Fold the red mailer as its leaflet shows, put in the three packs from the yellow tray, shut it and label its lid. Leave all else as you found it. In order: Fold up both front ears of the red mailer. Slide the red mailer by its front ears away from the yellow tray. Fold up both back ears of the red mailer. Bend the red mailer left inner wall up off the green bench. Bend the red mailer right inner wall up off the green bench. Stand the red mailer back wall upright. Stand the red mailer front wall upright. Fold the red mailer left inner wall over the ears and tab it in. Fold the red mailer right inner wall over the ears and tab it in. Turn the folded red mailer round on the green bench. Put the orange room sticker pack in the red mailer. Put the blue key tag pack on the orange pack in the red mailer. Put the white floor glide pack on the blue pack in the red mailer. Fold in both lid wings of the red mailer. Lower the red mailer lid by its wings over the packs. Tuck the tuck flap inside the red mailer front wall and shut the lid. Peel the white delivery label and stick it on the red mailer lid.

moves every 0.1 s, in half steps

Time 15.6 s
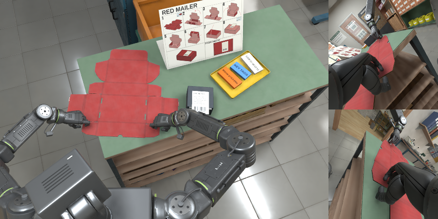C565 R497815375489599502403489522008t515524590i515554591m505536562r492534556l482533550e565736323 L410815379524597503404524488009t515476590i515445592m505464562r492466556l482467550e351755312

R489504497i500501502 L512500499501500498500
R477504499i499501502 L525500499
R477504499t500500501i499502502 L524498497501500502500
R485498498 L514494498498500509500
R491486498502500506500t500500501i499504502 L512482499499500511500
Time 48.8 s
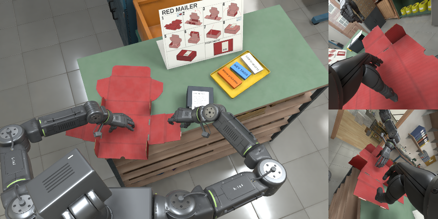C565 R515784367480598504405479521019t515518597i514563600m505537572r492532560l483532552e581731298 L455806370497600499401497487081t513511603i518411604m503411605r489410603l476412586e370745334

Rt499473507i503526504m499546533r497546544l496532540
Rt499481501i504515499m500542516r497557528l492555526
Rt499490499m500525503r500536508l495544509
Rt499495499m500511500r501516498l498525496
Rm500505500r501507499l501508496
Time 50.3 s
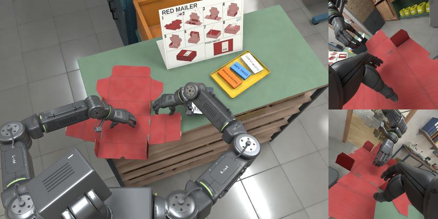C565 R501786383489599490401490512043t513511605i518566606m504567606r490567603l478568593e565736323 L457799373496600499401496490081t513511603i518411604m503411605r489410603l476412586e372743336

R447506553489490491500t501516498i500493499m500494499 L503518503
R447506553489488491500t500502500i500498500m500499500l500502498 L502522499
R447508553491488490500t500496500i500501500l500501499 L499524498
R454516543491490492500t499492501 L497526497
R465528531494494493500e418496541 L497526497
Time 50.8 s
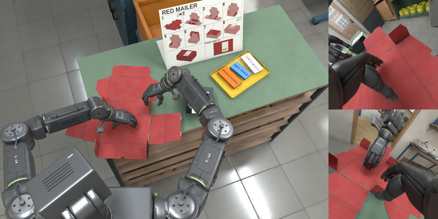C565 R490788395497598481400498504038t513515604i518565605m504565605r490567603l477568592e544737338 L458804373496600499401496490081t513511603i518411604m503411605r489410603l476412586e374745336

R480530516e444496529 L499520496
R492518507 L501510498
hold
hold
R501500498
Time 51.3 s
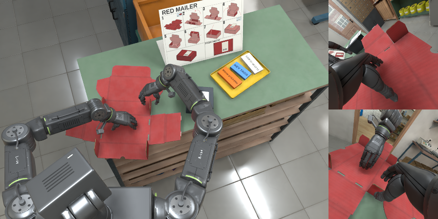C565 R487792398499598479400499503040t512513605i518565605m504565605r490567603l477568592e538736341 L458807373496600499401496490081t513511603i518411604m503411605r489410603l476412586e374747336

hold
hold
R499498496
hold
L501498498
hold
L501498498
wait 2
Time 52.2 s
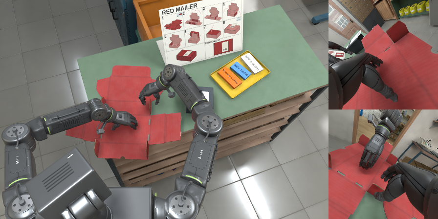C565 R487792398499598479400499503040t512513605i518565605m504565605r490567603l477568592e538736341 L458807373496600499401496490081t513511603i518411604m503411605r489410603l476412586e374747336

R499514498t500506500i500495500m500495500r500495500l500494500 L499506498
R501532498 L499516498
R501544498m500495500r500494500l500495500 L499522498e509506502
R501542496t500505500i500496500m500495500r500494500l500495500 L501524498
R499528496t500504500i500496500m500495500r500494500l500495500 L501522498
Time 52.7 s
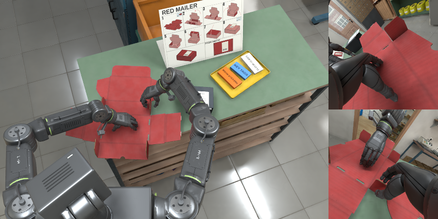C565 R487799398499598479400499503028t513519605i518560605m504560605r490560603l477561592e536739341 L458810373496600499401496490081t513511603i518411604m503411605r489410603l476412586e375748336

R499512496t500504500i500496500m500495500r500494500l500495500 L499522496
Rt500505500i500496500m500495500r500494500l500495500 Lm500498501
Ri500496500m500495500r500494500l500495500 L497520497
Rt500505500i500496500m500495500r500494500l500495500 L499518498499502504500
Rt500505500i500496500m500494500r500494499l500495500
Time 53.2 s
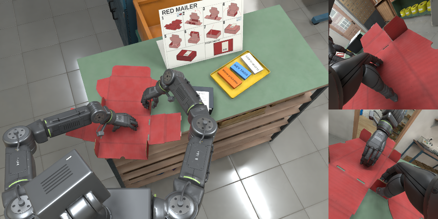C565 R487801397499598479400499503013t513526605i518553605m504551606r490550603l477553592e535740341 L458811374500600501400500490081t513511603i518411604m504411604r489410603l476412586e375749335

Rt500505500i500496500m500494500r500494499l500495500
R502500499t500505500i500496500m500494500r500494500l500495500 Lm500499502
Rt500505500i500496500m500494500r500495500l500495500 Lm500498503
Rt500505500i500496500l500495500
Rt500501499i500495500r500499500
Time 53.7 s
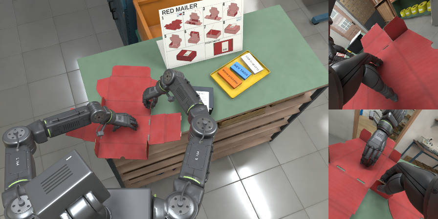C565 R487801397499598479400499503002t513531605i518547605m504544606r489544603l477545592e534740341 L458811374500600501400500490081t513511603i518411604m504411605r489410603l476412586e374749335

Rt500501499i500495500m500499499
Ri500495500 Lm499498502
R501500498504500499500t501511497i500497498m500496498r500498499l500496500
R500498487520500498500t503526489i499490494m500492496r501496498
R499496475541500496500t505538478i499484490m501489494r501495497 Lm499497501
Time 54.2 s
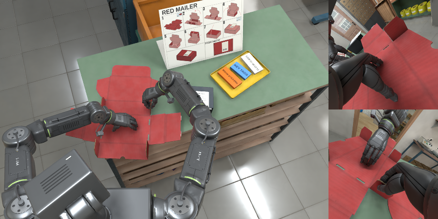C565 R487801397500599486400500503000t512532604i517543604m503543605r489543602l475542592e537740340 L458811374501600501400501491081t513511603i518411604m504411606r489410603l476412586e374749335

R499494463560500497500t506539475i499482490m501488493r501494497l502497499
R501494454568500499500t507538476i499483491l503496498e610480440
R500498450573500499500l504496498 Lm499497501
R499504448575500499500
R495510449573498499500
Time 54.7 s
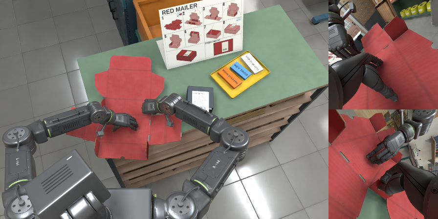C565 R487800389504592539400503504000t513534604i518543604m505543605r489543602l476542592e560736328 L458811373501600501400501491081t513511603i518411604m504410605r489410603l476412586e374749335

R494514452567498501500
R494510466547498503500 Lm498498501
R499506482
hold
R499500496
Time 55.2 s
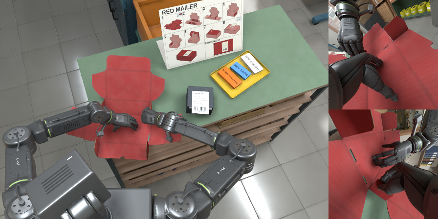C565 R486801385503579561400502503000t513533604i518543604m505543605r489542602l476542592e566741319 L458811373500600501400501491081t513511603i518411604m504410605r489410603l476412586e374749335

hold
Lm497499501
hold
R502502493496502501500t504532482i499487493m499490495r501495498
R504504486488504501500t503528486i499489495m499491496r501496498
R504508480480504502500t503525488i500491495m500493496l503497499
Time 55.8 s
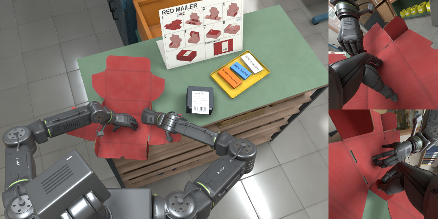C565 R486802385503580561400502503000t512533604i516543604m503543606r489543602l476542592e566741319 L458811373500600501400501491081t513511603i518411604m504410605r489410603l476412586e374749335

R504514478471504502500t504523490i501492497m502494497 Lm497500502
R501520477468502503500t504522491i499493497r500498499l502498499 Lm496501502
R500526479463502503500t504521491i499494497r500499500
R501530483463502503500i499494497m500495497l499499499 Lm496502502
R502532487463502503500t507520492m500496498
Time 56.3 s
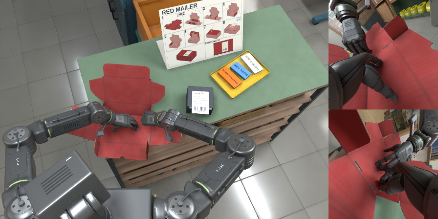C565 R487805380503591541400501505000t510532605i518544604m504542605r489542602l479541591e565737323 L458811373500600501400500491081t513510603i518411604m504408605r489410603l476412586e375749335

R502530491470500503500l498500500
R503526495480500502500t508519493l498500500 Lm497503502
R504520499t507518493l498500500
Lm497504503
R504510501
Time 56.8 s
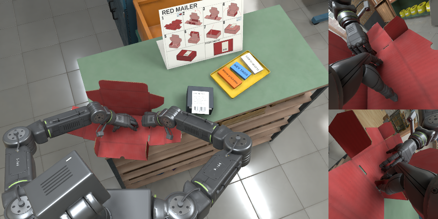C565 R486808378502596528400500504000t511533604i517545605m504543605r489542602l477541591e562738325 L458811373500600501400500491081t513510603i518411604m503408605r489410603l476412586e375749335

hold
Lm497505502
hold
R504512501t507515494i500494498
R505518503498502501500t507514495m500496499l499500500 Lm497505502
R506522505498504501500t506513495i500495498
R507524504
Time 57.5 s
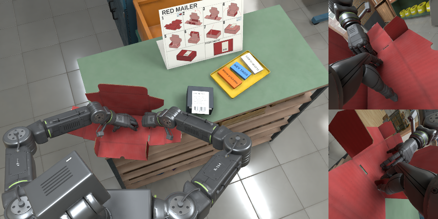C565 R486809378501596529400500505000t513533604i518545605m504543606r489542602l476541591e562739324 L458811373500600501400500491081t513510603i518411604m503409605r489410603l476412586e375749335

R507524504498504499500t505512496 Lm497506502
R507524504t505511496 Lm498506502
Rt501511496i500496498r500499500l501500500
hold
Lm499507503
Ri499496499
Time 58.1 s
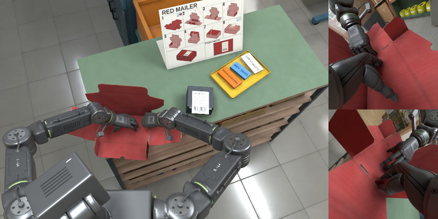C565 R487810378502596529400500506000t512533604i518545604m503543606r489543602l476542592e562739324 L458811373500600501400500491081t513510603i518411604m502409605r489410603l476412586e375749335

Rt502517493i499493498m500494497r501497499 L501502489496496507500
Rt503522490i499490496m500493496 L505476469497492505500m499507502
L513466440499486502500m501507502
L523470408501480498500m502502500
L526488384502476493500m502496498
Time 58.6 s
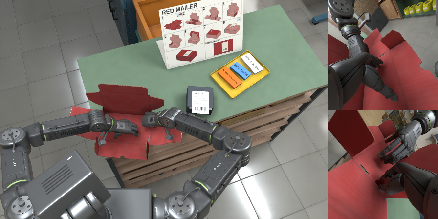C565 R487810379502596528400500506000t512534604i518545605m502543605r490543602l476542591e562739324 L461807361500600501402500482081t513511603i518411604m502415607r489410603l476412586e371748334

L530500374503474489500m501495498
L532504374502474487500
L532504376502474487500
L532506376503474489500
L531510378503474489500
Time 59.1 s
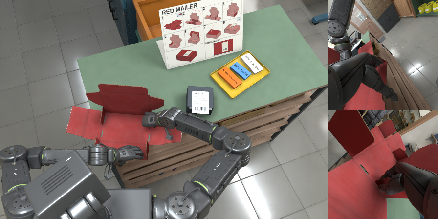C565 R487810379502596528400500506000t512534604i518545605m502543605r490543602l476542591e562739324 L468808333508600505408509463081t513511603i518411604m503411605r489410603l476412586e367762322

L526530398501478489500
L519566432502484491500e512564436
L510578462
L504556484
L501524496
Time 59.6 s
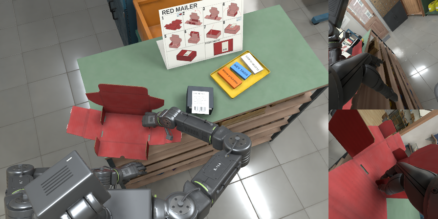C565 R487810378502596528400500506000t512534604i518545605m502543605r490543602l476542591e562739325 L471819321513599507412514454081t513511603i518411604m503411605r489410603l476412586e369775310

hold
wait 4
L501502504
L502502506
hold
hold
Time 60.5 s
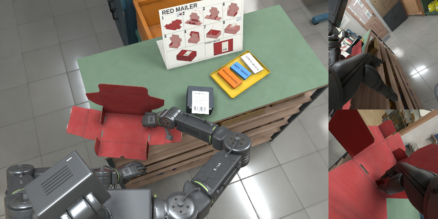C565 R487810378502596528400500506000t512534604i518545605m502543605r490543602l476542591e562739325 L471819321513599507412514455081t513511603i518411604m503411605r489410603l476412586e370775310

hold
L500510508
L499518519
L500514527500502500500
L502502529
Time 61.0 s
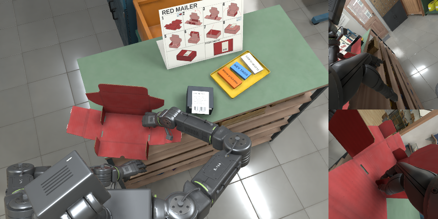C565 R487810378502596528400500506000t512534604i518545605m502543605r490543602l476542591e562739325 L471822324513599506412514455081t513511603i518411604m503411605r489410603l476412586e370774310

L503486524
L503476518
L503464518
L502456520l496496498
L500452529500504500500l495495497
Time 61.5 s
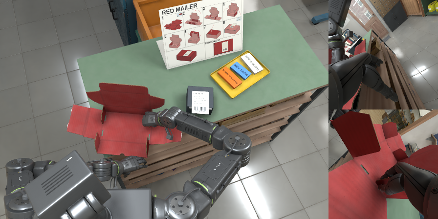C565 R487810379502596529400500507000t511534604i518545605m502543605r490543602l476542591e562739325 L471815328513599506411514456081t513511603i518411604m503411605r490410602l481417588e370772314

L498452536500512500500l494494497
L497458547500518500500l493494497
L495466554501520502500l492493497
L494478556499520502500l491493496
L494488556498520501500l491493496e497440547
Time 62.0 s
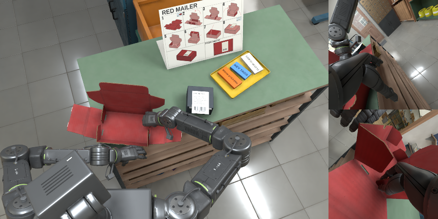C565 R487810379502596529400500507000t511534604i518545605m502543605r490543602l476542591e562739325 L470808337513599505406514469081t513511603i518411604m503411605r489410602l477412586e368762323

L496496549496518501500l492494496e501448539
L497498540498514501500l494495497e503460530
L499500525l496497498e503476518
hold
L500500506l497498498
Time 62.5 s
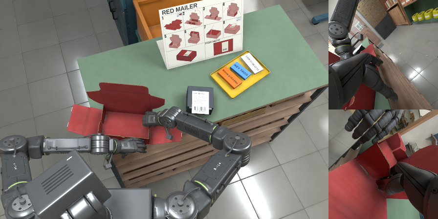C565 R487810379502596529400500507000t511534604i518545605m502543605r490543602l476542591e562739324 L470807344514599504404514477081t513510603i518411604m503411605r489410602l474409584e368754329

Ll497498499
Ll497499499
Ll498500500
R500518494504500499500
R496520487518500497500 L501500504l498501501
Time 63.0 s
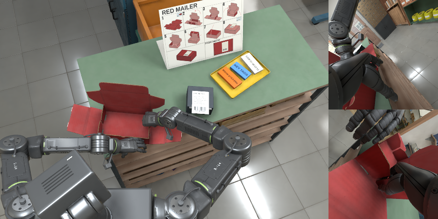C565 R487810379502595531400500507000t511534604i518545605m502543605r490543602l476542591e562739324 L470807344514599504404514477081t513510603i518411604m503411605r489410602l475409583e368754329

R493520483532500495500 L500500506500500500500
R492518481540500494500 L500500508500502500500l498502501
R495518483547498497500 L498500509l497502501
R495516485551498495500 L498500509l497503502
R498514486544498487500 L498502507498500501500l496502501
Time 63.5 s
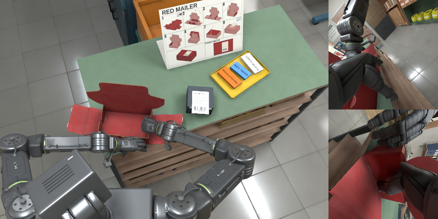C565 R486811378505579561400501506000t509532604i517543604m502543605r490542602l477542591e566747316 L470807345514599504403515478081t513510603i518411604m503411605r489410602l478413586e369753329

R497514490527500473500 Ll495504502
R496512493512500469500
Ll494502502
Ll494502502
R500512494 Ll493504502
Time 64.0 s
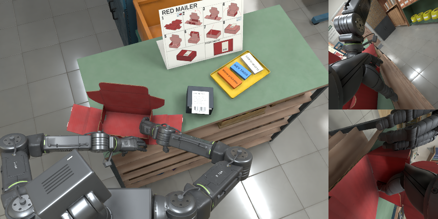C565 R486810378515574566401514507000t511532604i517544604m502542605r490540602l477542591e564751316 L470807345514599504403515479081t513511603i518411604m503411605r489410602l479416587e369753330

Ll493505502
hold
Rt504522491i499492497 L481492491499498502500
L450474473497498505500l493502501
R501510496t504520492i500493497m502495498 L414458471496498507500l494502501
R501506496 L386452488496498507500l500498500
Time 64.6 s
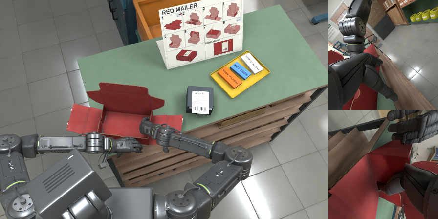C565 R486810378515574566401514507000t511532604i517544604m503542605r490540602l477542591e564751316 L463803342512599503403512478081t513511603i518411604m503411605r489410602l472421589e362750327

R501502496t504519492 L370452511497498509500l502494498
R501498498m500495497 L363452524497498509500l504494498
R502496499 L362450528497498511500l503495497
R502498499504500499500 L362450528497498511500l502496498
Rt502518493i499493498 L360454529
